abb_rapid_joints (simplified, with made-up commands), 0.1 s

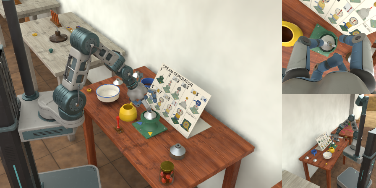R joints 58 -86 16 130 11 9 105, 531 -1 153, 44 4 -90, 16 -99 4, 48, tips 0 -34 157, 52 0 157, 0 33 158, 23 0 98. Torso joints 553. Base. Camera 197 -1358 1216, 18 80 -58, 98 -22 0
MoveAbsJ [57.6,-86.4,16.2,129.9,10.6,9.5,105.0], v10, fine, tool0;
g_MoveTo 48.0;
Set_thumb [0.0,-34.4,157.3];
Set_index [51.9,0.0,157.4];
Set_middle [0.0,32.6,157.6];
Set_ring [23.4,0.0,98.4];
Set_torso [553.0];
Set_base [0.0,0.0,0.0];

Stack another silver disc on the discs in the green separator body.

MoveAbsJ [57.8,-91.7,8.4,135.1,12.2,12.7,107.5], v400, fine, tool0;
g_MoveTo 48.6;
Set_thumb [0.0,-34.4,157.4];
Set_index [51.8,0.0,157.4];
Set_middle [0.0,32.7,157.5];
Set_ring [23.4,0.0,99.1];
